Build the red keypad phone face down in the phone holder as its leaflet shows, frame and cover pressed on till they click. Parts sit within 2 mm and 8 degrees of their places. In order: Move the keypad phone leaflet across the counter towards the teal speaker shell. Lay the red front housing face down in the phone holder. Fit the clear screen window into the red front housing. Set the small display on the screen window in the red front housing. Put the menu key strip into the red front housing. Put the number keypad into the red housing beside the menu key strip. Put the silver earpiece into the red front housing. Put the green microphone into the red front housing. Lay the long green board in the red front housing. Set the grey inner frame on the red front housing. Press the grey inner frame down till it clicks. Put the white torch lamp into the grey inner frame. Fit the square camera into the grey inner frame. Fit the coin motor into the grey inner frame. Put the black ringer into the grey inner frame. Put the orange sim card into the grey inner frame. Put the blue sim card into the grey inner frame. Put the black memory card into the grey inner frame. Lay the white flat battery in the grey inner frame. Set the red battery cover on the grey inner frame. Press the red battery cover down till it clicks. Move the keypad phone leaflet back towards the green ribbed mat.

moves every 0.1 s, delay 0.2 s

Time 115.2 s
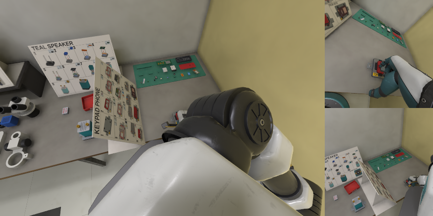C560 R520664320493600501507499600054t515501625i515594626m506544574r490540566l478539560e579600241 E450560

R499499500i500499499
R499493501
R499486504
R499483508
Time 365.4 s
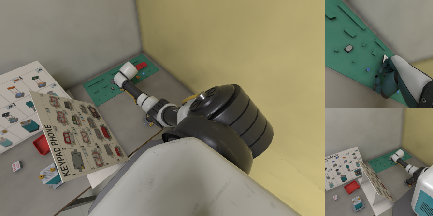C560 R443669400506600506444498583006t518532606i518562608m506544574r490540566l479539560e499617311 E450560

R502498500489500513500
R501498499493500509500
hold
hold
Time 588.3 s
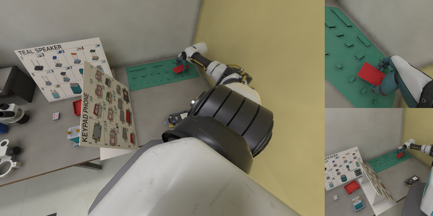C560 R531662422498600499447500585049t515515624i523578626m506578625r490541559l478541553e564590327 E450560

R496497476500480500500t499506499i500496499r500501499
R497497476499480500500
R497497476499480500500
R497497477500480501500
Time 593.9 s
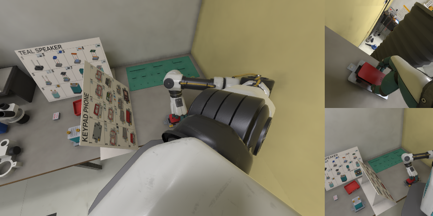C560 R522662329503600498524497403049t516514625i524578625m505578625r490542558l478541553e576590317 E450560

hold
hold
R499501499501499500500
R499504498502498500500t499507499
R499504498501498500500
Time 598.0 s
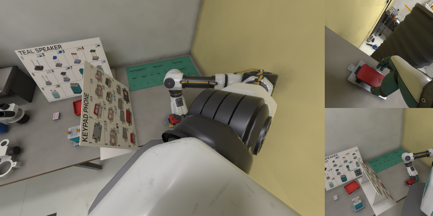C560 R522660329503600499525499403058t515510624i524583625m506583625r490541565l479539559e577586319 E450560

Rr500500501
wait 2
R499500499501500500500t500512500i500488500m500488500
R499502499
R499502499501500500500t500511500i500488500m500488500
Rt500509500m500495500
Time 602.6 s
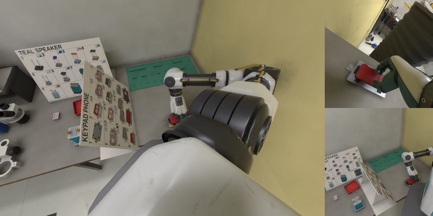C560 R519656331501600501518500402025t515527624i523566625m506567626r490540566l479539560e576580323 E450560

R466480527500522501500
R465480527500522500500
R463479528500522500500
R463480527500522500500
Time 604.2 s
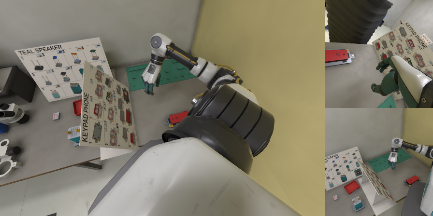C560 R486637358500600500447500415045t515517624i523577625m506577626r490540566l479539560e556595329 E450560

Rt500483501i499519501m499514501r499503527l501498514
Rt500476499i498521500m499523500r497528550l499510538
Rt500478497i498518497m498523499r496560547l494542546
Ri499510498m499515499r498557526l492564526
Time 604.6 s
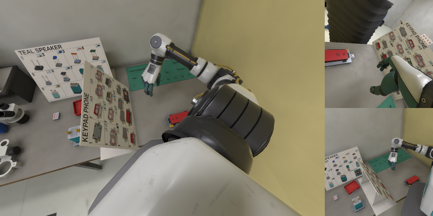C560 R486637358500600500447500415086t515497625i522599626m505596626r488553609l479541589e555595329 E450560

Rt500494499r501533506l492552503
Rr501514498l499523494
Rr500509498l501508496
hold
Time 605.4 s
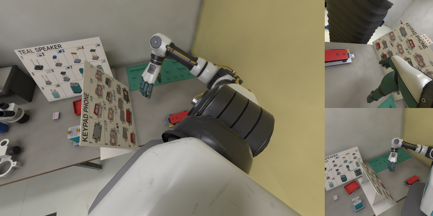C561 R486637357500600500447500415096t515488623i521606624m504606626r487607621l472604602e556595328 E450560

B463530504
B458534506
B455537506
B453538506
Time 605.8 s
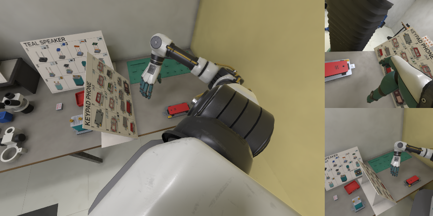C560 R487637357500600500447500415096t515488623i521606624m504606626r487607621l472604602e556594329 E450560

B454538506
B456536506
B460533505
B466528505
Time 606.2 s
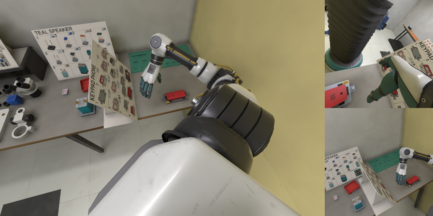C560 R486637359500600500447500415096t515488623i521606624m504606626r487607621l472604602e555595333 E450560

B472523504
B481516502
B490508501
hold
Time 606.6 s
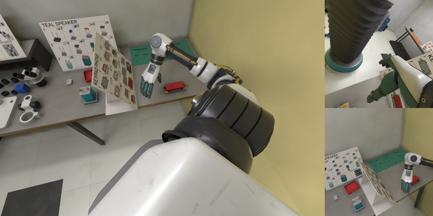C560 R487637359500600501447500415096t515488623i521606624m504606626r487607621l472604602e555595331 E450560

hold
hold
hold
hold
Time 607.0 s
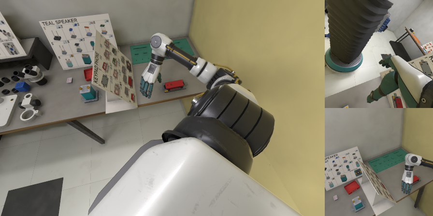C560 R487637358500600500447500415096t515488623i521606624m504606626r487607621l472604602e555595329 E450560

hold
hold
hold
hold
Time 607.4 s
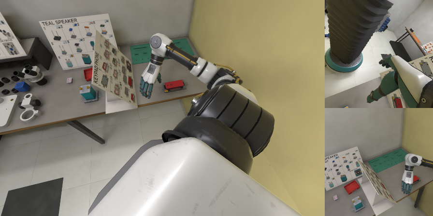C560 R486637358500600500447500415096t515488623i521606624m504606626r487607621l472604602e555595330 E450560

hold
hold
hold
hold
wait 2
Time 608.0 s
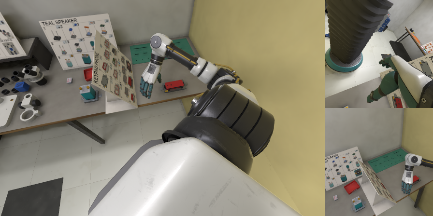C560 R486637358500600500447500415096t515488623i521606624m504606626r487607621l472604602e555595329 E450560

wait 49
R494490506500504500500t500508501i500494501m500496499r500495500l500497502
R488481515500509500500t500516501i500484501m500488499r500488500l500491505
R482472524500514500500t500515501m500488500r500488500
R479468529500516500500t500513500i500489500m500487500r500488500l500491504
R477465532500517500500t500513500i500488500m500487500r500488500l500491503
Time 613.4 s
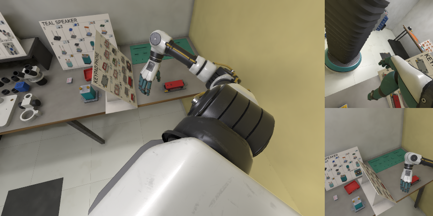C560 R484632362500600500440500420081t515499624i521593626m504598625r487598621l472598606e551594332 E450560

R477465532500518500500t500512500i500488500m500488500r500488500l500490502
R477464531501518500500t500506500i500495500m500489500r500488500l500488501
R477463532501518500500t500503500i500496500m500495500r500495500l500496500
R477464531501518500500t500499500i500499500m500501500r500496500l500496500
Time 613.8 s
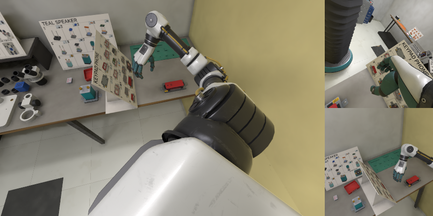C560 R474617378500600500420500440050t515515624i521579625m504580625r487581622l472583610e538593337 E450560

R476465531501518500500t500508499i500494499m500499500
R474466528501518500500t500502500i500499500
R469468525501518500500t500508499i500496500m500496500
R464473519501515500500t500497500i500502500m500499500
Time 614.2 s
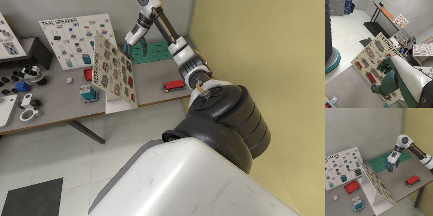C560 R465604390500600500409500459044t515519624i521575625m504579625r487578622l472580610e521588342 E450560

R459479512501510500500
R455486504501505500500
R452490498
R451494493501501500500
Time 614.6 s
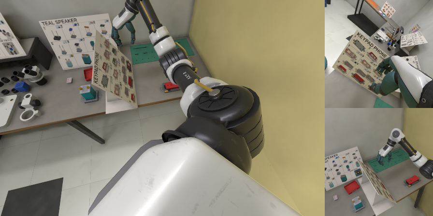C560 R450594398500600499403500477044t515517624i521576625m504577625r487577622l472579610e501581343 E450560

R452496492
R453497492501501500500
R454497492
R456499492501501500500
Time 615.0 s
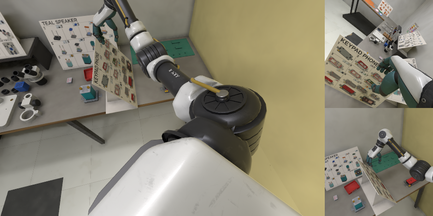C560 R428593396500600499402500479046t515517624i521577625m504577625r487577622l472579610e484573339 E450560

R463502492
R477509495
R491515497
R500512498
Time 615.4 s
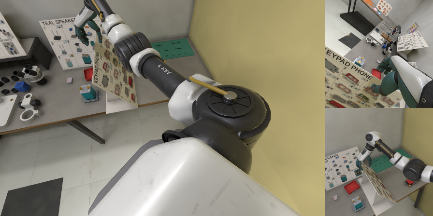C560 R413594394501600499402501480046t515517624i521577625m504577625r487577622l472579610e474563335 E450560

R501504498
hold
hold
hold
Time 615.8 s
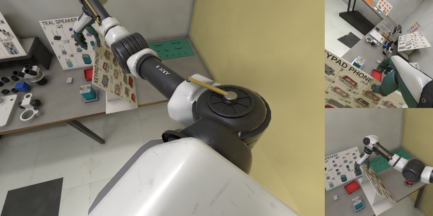C560 R412598394500600500402500480046t515517624i521577625m504577625r487577622l472579610e474565335 E450560

hold
R501498497
R502498496
hold
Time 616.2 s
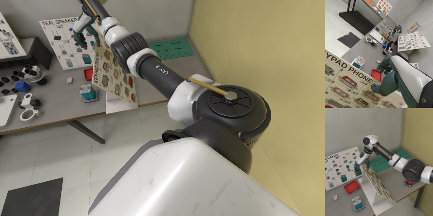C560 R412598394500600500402500480046t515517624i521577625m504577625r487577622l472579610e474565335 E450560

hold
hold
hold
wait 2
R501505498
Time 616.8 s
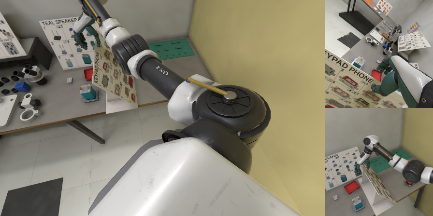C560 R413598394500600500402500480046t515517624i521577625m504577625r487577622l472579610e474566335 E450560

R501512498
R501516497
R500515498
R500515498
R500513498
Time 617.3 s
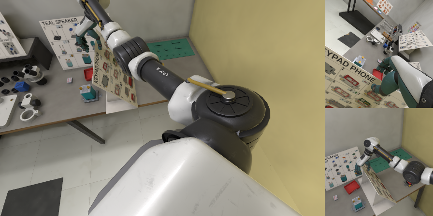C560 R413603394500600500402500480046t515517624i521577625m504577625r487577622l472579610e475570334 E450560

R501507497
R501501497
hold
Rt500505500i500496500m500495500r500495500l500496500
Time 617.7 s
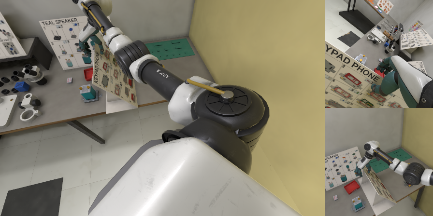C560 R413608394500600500402500480046t515517624i521577625m504577625r487577622l472579610e475571334 E450560

hold
Ri500496500m500495500r500495500
Rt500503500i500496500m500495500r500495500l500496500
Rt500503500i500496500m500495500r500495500l500496500
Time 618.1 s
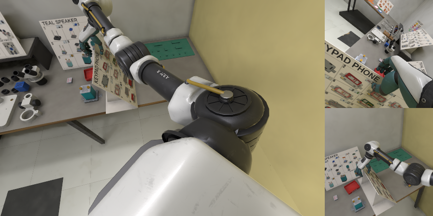C560 R413608394500600500402500480038t515521624i521573625m504573625r487573622l472576610e475572334 E450560

R500498498i500496500m500495500r500495500l500496500
Rt499503500i500496500m500495500r500495500l501495500
Rt499503500i500496500m499495500r500495500l501495500
Rt500503500i500496500m499495500r500495500l500495500
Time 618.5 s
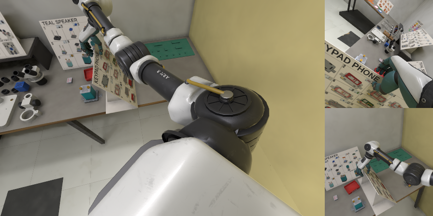C560 R412608394500600500402500480028t515524624i521568625m505566625r487566622l472570610e475571334 E450560

Rt500504500i500496500m500495500r500495500l500495500
Rt500504500i500496500m500495500r500495500l500494500
Rt500504500i500496500m500495500r500495500l500494500
Rt500499500i500496500m500495500r500495500l500494500
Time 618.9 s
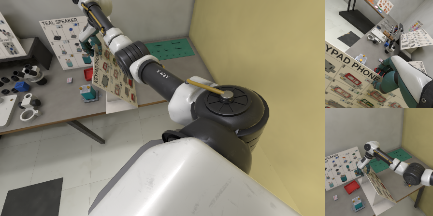C560 R412608394500600500402500480020t515527624i521563625m504560625r487560622l472564610e475571334 E450560

Ri500496500m500495500r500495500l500494500
Ri500496500m500495500r500495500l500494500
Ri500496500m500496500r500496500l500495499
R501498498i500496500
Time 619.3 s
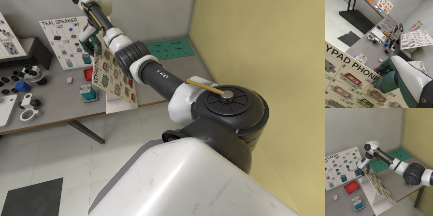C560 R412608394500600500402500480015t515527624i521558625m504554625r487554622l472557610e475571334 E450560

Ri500495500
Ri500495500
Rt501510499i499497499m500498499
Rt502523494i499492496m501494498
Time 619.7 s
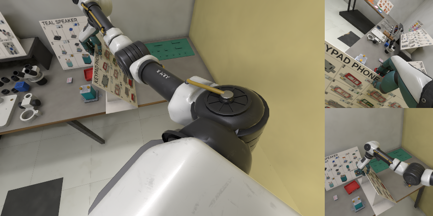C560 R413608394500600500402500480010t515527624i521552626m504551625r487551622l472553609e475571334 E450560

Rt504534487i499487493m501491496r500496500l501499500
Rt504533485i499487493m501492495
Rt504532485i498486493m501490495r501494498l501496499
Rt503531486i497485493r502493497
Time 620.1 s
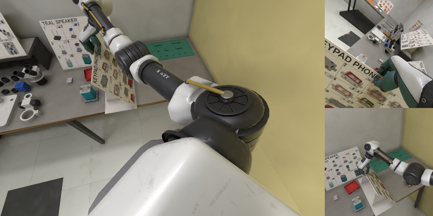C560 R413608394501600500402501480000t516534623i522549624m505548625r487550622l472555610e475571334 E450560

Rm499489495
Rr501495497l501496499
hold
hold
